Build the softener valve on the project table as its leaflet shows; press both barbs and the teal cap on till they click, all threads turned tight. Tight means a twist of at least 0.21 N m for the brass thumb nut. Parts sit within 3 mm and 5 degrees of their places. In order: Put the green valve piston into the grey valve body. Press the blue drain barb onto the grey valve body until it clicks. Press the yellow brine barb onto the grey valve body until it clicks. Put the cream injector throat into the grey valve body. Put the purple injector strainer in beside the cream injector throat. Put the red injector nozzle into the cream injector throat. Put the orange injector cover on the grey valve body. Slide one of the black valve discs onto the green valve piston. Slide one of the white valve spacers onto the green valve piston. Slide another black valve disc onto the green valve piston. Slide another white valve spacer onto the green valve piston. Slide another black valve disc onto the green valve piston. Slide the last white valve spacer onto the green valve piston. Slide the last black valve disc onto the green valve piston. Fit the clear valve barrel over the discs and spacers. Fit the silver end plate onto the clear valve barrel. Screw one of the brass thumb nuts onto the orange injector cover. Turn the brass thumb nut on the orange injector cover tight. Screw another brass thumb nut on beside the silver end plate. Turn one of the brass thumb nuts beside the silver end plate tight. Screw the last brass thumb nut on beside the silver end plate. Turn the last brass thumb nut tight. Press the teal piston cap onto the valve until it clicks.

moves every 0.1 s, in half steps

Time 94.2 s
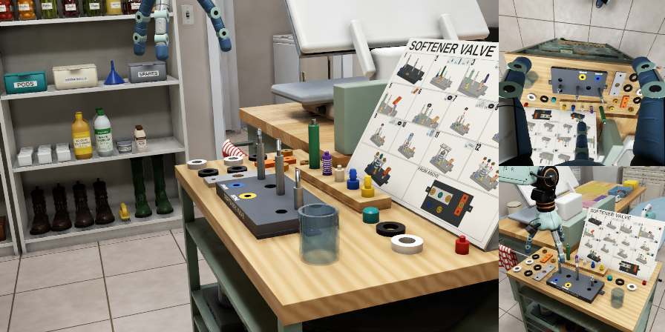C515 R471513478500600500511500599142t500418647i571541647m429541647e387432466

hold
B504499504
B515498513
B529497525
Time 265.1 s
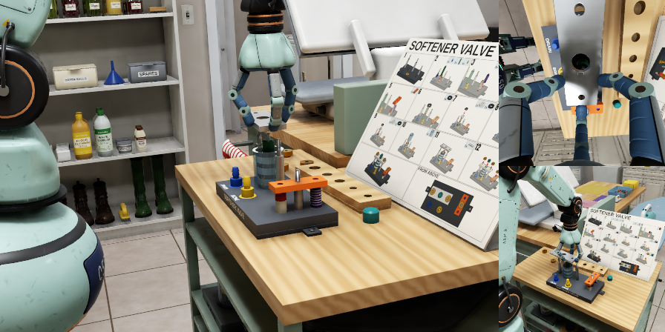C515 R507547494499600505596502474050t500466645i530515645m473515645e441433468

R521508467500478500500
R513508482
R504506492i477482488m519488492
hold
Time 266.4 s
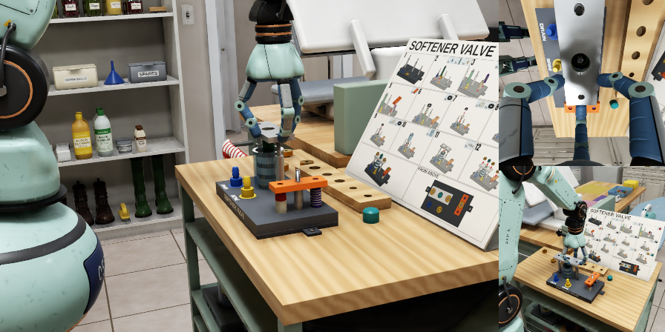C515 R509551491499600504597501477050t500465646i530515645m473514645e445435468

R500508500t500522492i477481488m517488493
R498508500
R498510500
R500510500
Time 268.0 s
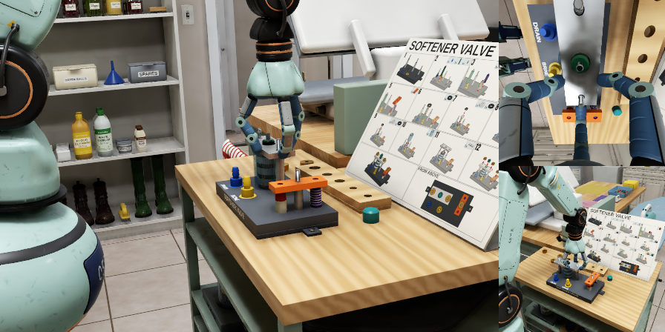C515 R509558491499600504597501477050t500465645i530514645m473514645e449437470

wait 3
Rt500520493i478484489m513490495
R500500500500498500500t500509497i490492496m506495498
Rt500499500i501500500m499500500
R500498500t500497500i502501500m498501500
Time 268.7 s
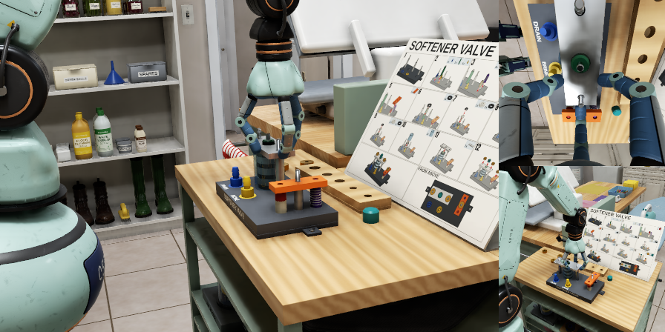C515 R509558491499600503598501478053t500463646i531516646m471514645e449437470

R500486500t500497500i503501500m497502500
R500468500
R500446506500498500500i502501500m497502500
R502432514500492500500t500499501i502503501m497503501
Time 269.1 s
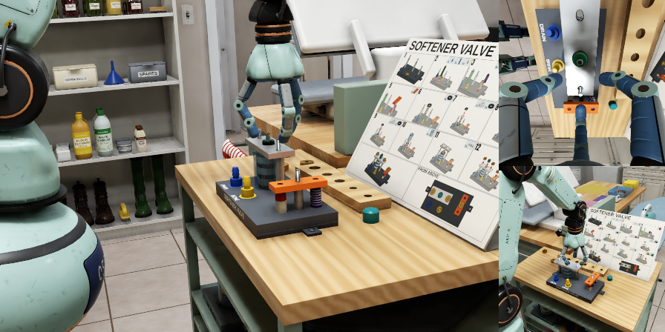C515 R509551492500600504598501479058t500461646i533516646m469516645e445435468

R503440536500468500500m497503501
R504454558500442500500t500499501i501503501m497503501
R506476572498418500500
R506492578498400500500i501501500
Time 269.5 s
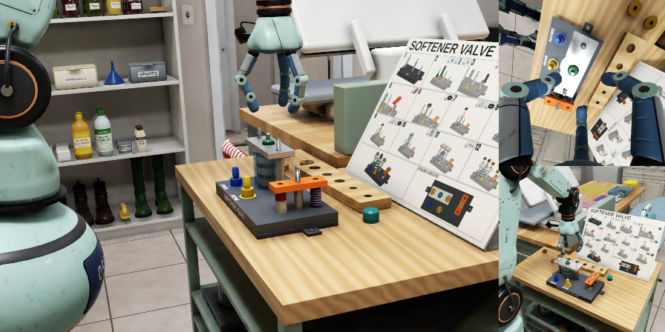C515 R510541505499600502596501528063t500460647i534520647m465519646e443434470

R506500582500396500500
R506502584500392500500
R506506580500394500500
R506512578500394500500
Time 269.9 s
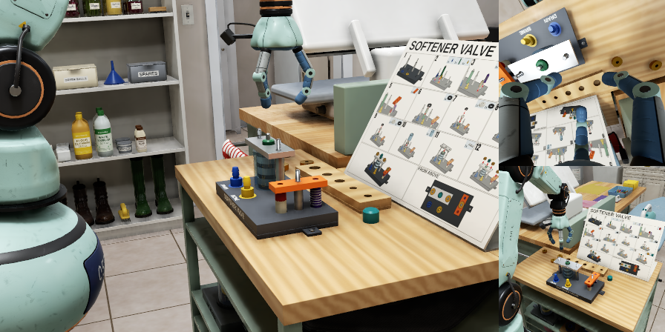C515 R512541523498600500546501589064t500460647i535520647m465520646e449438478

R504528572502394498500
R504544566502392498500
R504556556502394500500
R503564550502394500500
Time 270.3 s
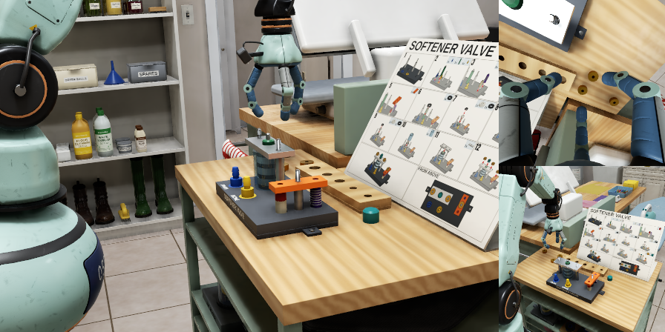C515 R512552536499600499468501595064t500460647i535520647m465520646e456444488

R503566546502394498500
R503568542502394498500
R501572536502406500500
R501572528502428500500
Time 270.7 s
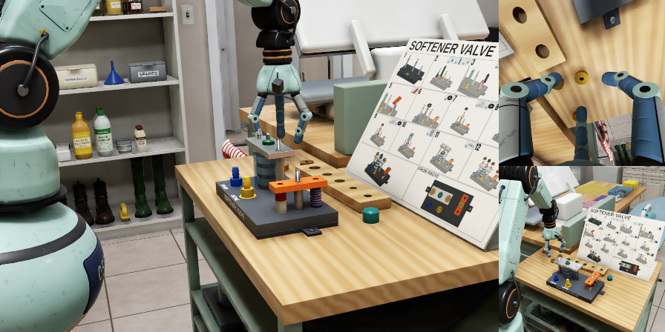C515 R513567545499600499413500549064t500460647i535520647m465520646e462452497

R502558516502458498500
R500540506502484498500
R498518502
R500506500
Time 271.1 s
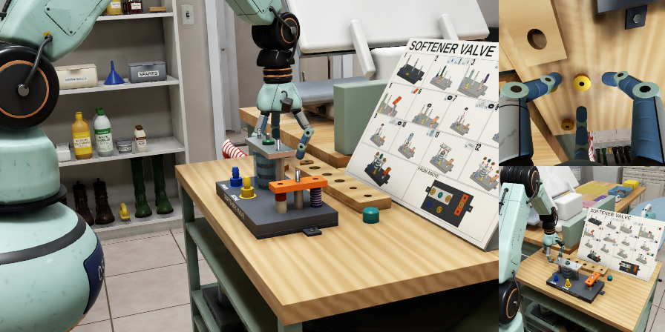C515 R513574547500600500407500538064t500460647i535520647m465520646e465457500

R500500500500500500500
hold
R500500500t500506500i495497500m505498500
R500506500t500502500i497499500m503499500
R500512500t500510498i487493497m512493497
R502514500t500505500i496498500m504498500
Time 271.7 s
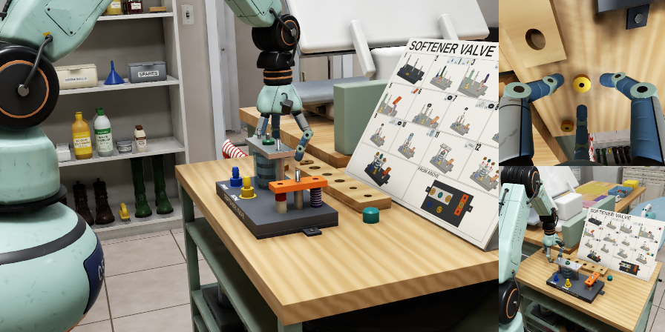C515 R513576547500600500407500538054t500464646i530518646m470517646e465457501

R502514498i496498501m503498501
R500514498t500503501i498499502m501499502
R498514500t500501500i499499500m501500500
R500514500t500511496i486492494m513492495
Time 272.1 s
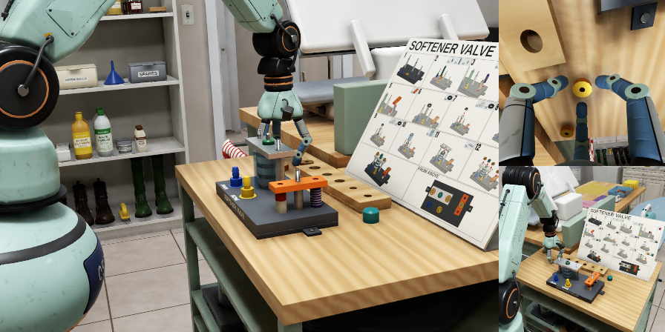C515 R513578547500600500407500538045t500469647i526515647m473515647e467459501

R500514500t500501500i498499500m501500500
Rt500507498i491495497m509495497
Rt500496502i505503502m496503502
hold
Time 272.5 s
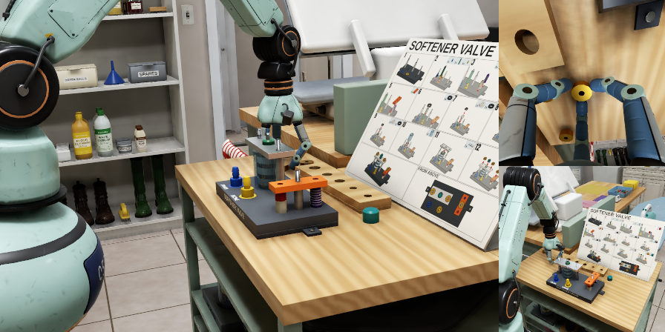C515 R513580547500600500407500538030t500475645i519511645m480511644e467460502

Rm495503502
Rt500505500i497498501m503498501
Rt500503500i499500500m500499500
Rt500505498i494496498m506496498
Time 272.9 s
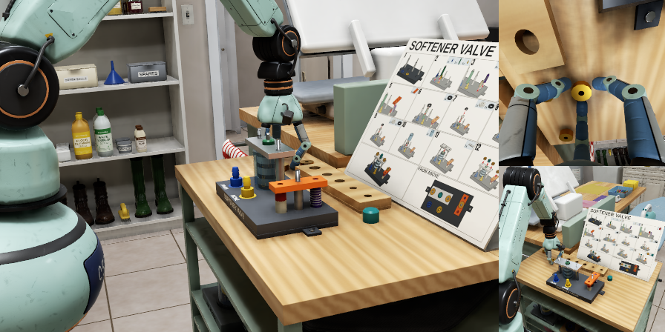C515 R513580547500600500407500538034t500475646i521512646m478513646e467460502

Rt500504500i496498500m504498500
Ri497498501m503499501
Rm502499501
Rt500504500i497498500m498501500
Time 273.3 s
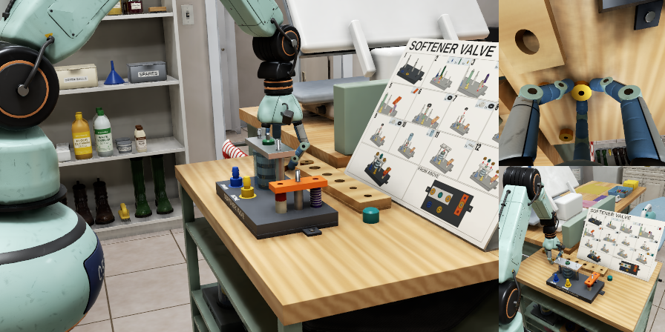C515 R513580547500600500407500538027t500479646i518511647m481511647e467460502

Rt500502500i497498499m503498499
Rt500506498i491495496m510494496
Rt500508496i489493494m513492494
R500498500
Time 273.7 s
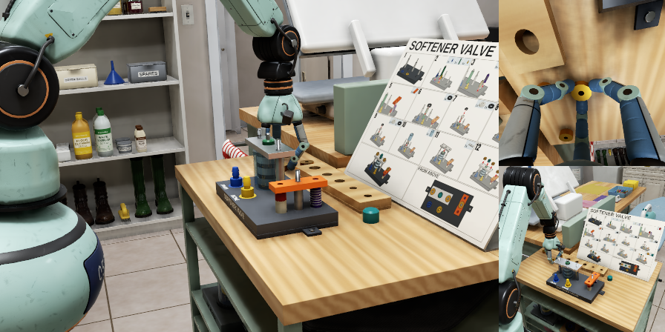C515 R513580547500600500407500538024t500480646i517510646m482510646e467460502

R500486498m511494495
R502470492
R503450476i489494495
R501432458t500508496m511493494
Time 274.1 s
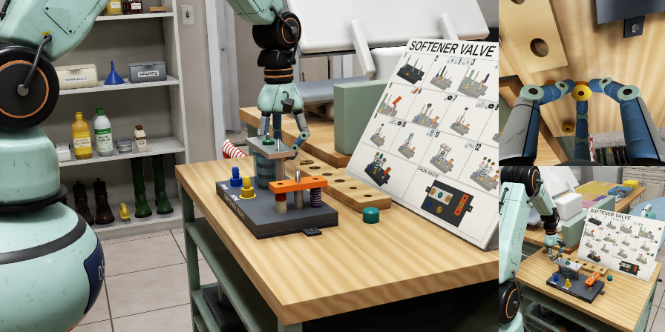C515 R514572543500600500407500538024t500480646i517509646m482510646e465456499

R502422442t500509496i488493494m512493494
R502422432t500510495i486493493m514492493
R504426426t500511495i485492492m515491492
R504430420
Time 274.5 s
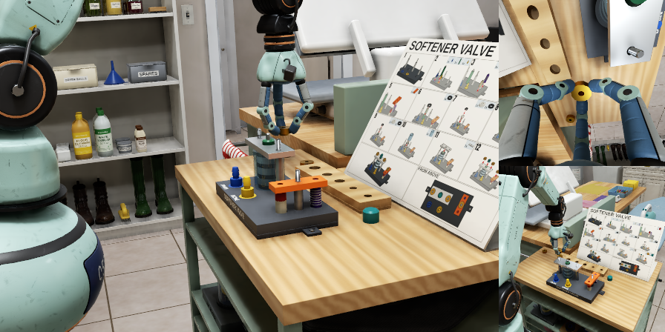C515 R514555528501600501407500538023t500480646i516510646m483510646e457445487

R505444410
R505458400
R503474396
R503482394
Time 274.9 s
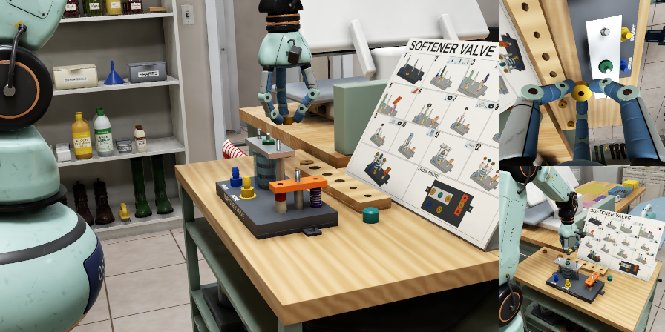C515 R515547506500600501407500538023t500480646i516510646m483510646e450438475

R505490392
R505496390
R505506398
R505516406
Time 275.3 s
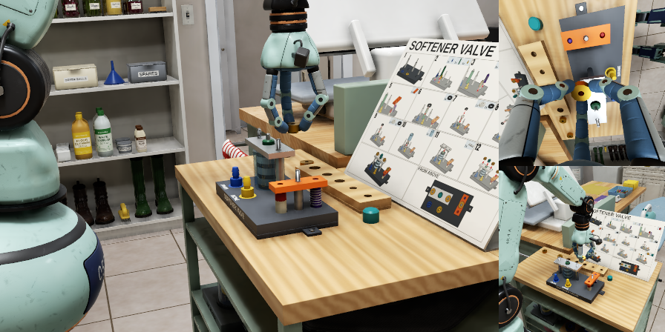C515 R516547486500600501407500538023t500480646i516510646m483510646e446435467

R502530418
R502540432
R501540452
R503532472
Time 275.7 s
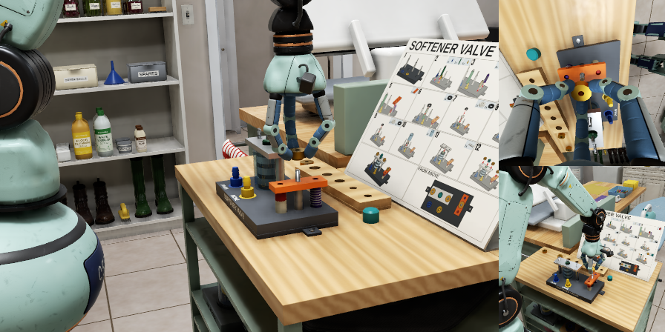C515 R516555470500600500407500538023t500480646i516510646m483510646e450437464

R500520488
R500512496
R500504500
hold
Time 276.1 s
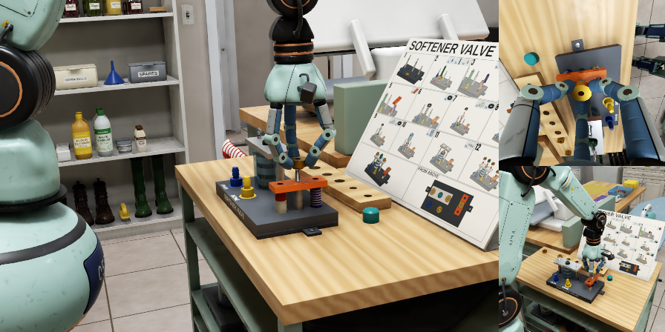C515 R516558469500600500407500538023t500480646i516510646m483510646e452437464

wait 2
R500502500
R500504500502500498500
R500508500
R500508500
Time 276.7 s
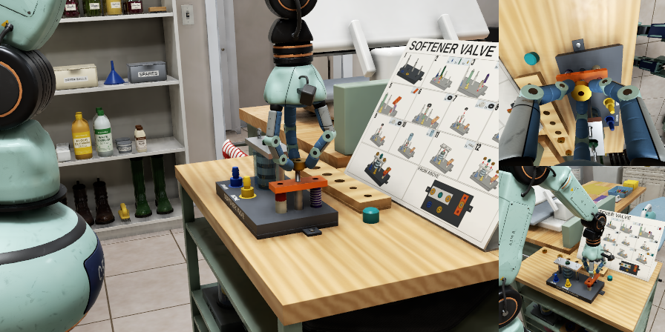C515 R516559469501600501407501538023t500480646i516510646m483510646e452438464

R500510502
R500512502t500511495i486491492
R500510500
R502510500
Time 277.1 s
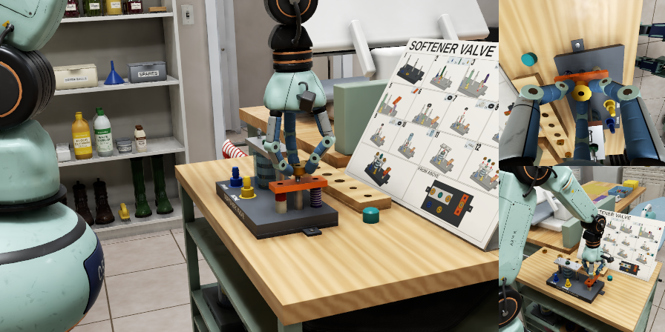C515 R516561469501600501407501538023t500480646i517509646m483510646e453438464

R502510500
R502510500
R500510500
R502510500
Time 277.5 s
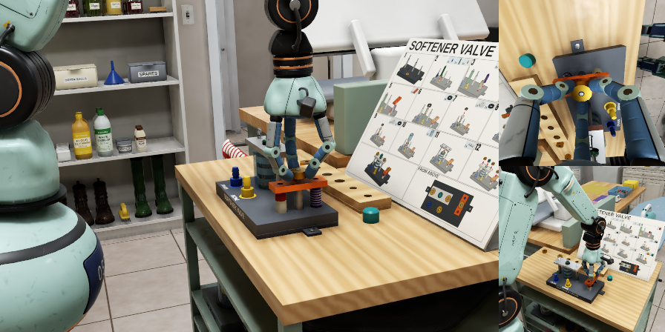C515 R516562469501600501407501538023t500481645i517509645m483511646e455439464

R502500500
Ri486491493m513490493
hold
hold
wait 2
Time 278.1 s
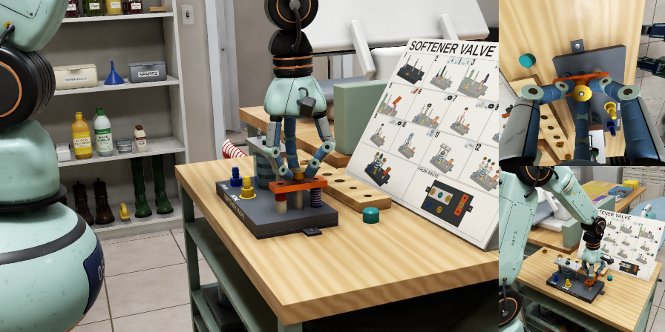C515 R516562469501600501407501538023t500481645i517509646m483510646e455439464

R502500500500516500500
R502500500500538500500
R502500500500568500500
R502500500502594500500
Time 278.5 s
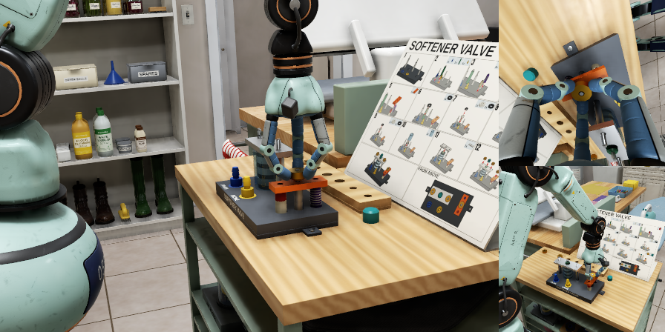C515 R516562469501600501421500562023t500481645i517509646m483511646e454439464

R502500500502608500500
R502500500502614500500
R502500500500612500500i484492492m513489493
R502500500500612500500
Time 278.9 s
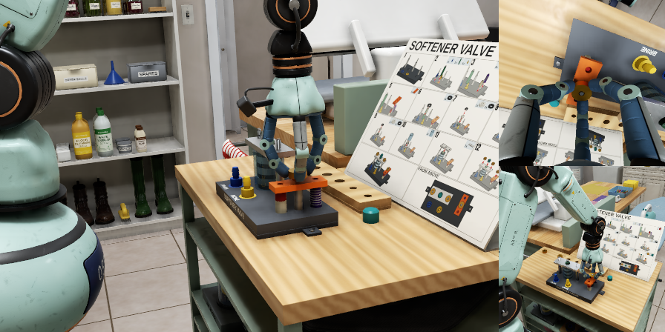C515 R516562469501600501491500600023t500481645i517509646m483511646e454439464

R502500500502612500500
R502500498502612500500
R502500498502610500500
R502500498502612500500
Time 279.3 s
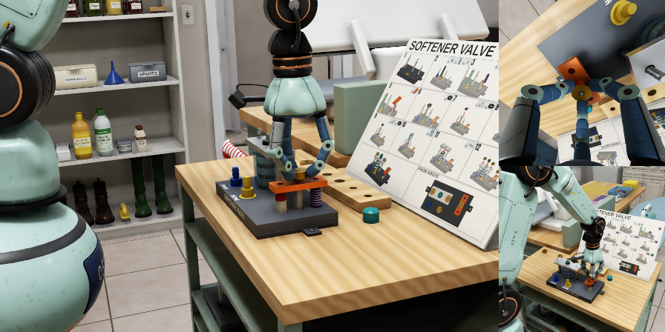C515 R516562469502600501574498567023t500481645i517509646m484511646e454439464

R502500498502610500500
R500500498502612502500m512488493
R500500498502612502500
R500502498502612500500
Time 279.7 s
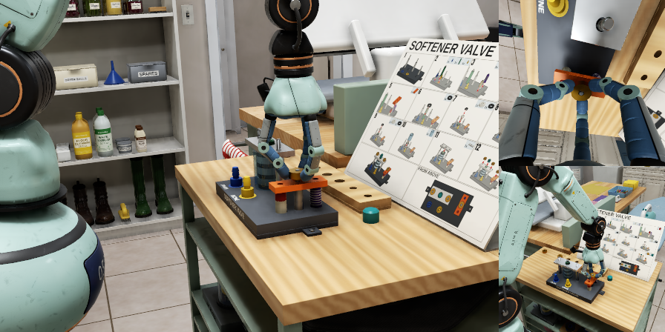C515 R516562469501600501600499500023t500480645i517509646m483510646e455439464

R500500498502610500500
R500500498502610500500
R500502498500610502500
R498500500502610502500
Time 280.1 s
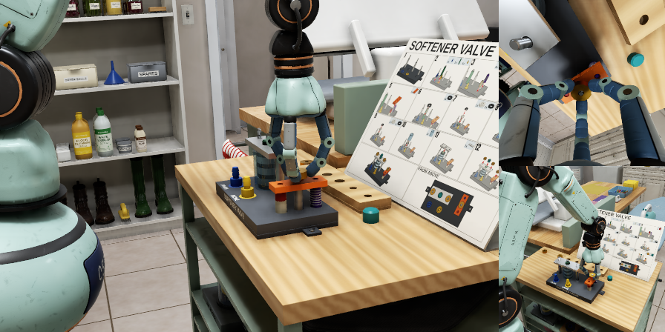C515 R517563469501600501560500420023t500480646i517509646m483510646e455439464

R498500500502612500500
R498502500500610500500
R498502500500610500500
R500500500502612500500
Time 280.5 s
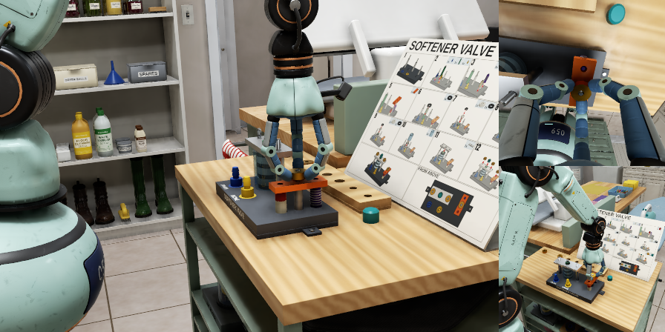C515 R516563469501600500492501400023t500480646i517509646m483510646e455439464

R500500500502612500500
R500502502502612500500
R500502502502610500500
R500500502502600500500
